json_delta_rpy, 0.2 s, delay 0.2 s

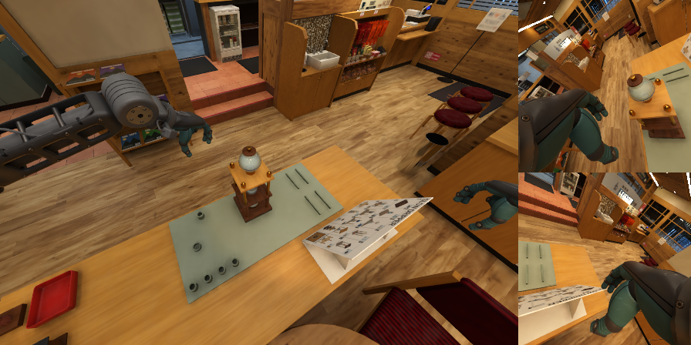R 536 -458 411, 0 0 -100, 99 -11 0, 62, tips 15 8 125, 23 85 126, 6 85 126, -10 41 66. L 581 288 444, 3 9 -100, -94 33 0, 60, tips 15 -9 124, 24 -84 125, 6 -85 125, -10 -40 66. Head 13 52. Camera 234 16 813, 61 13 -78, 22 -98 0

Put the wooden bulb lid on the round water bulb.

{"done": true}
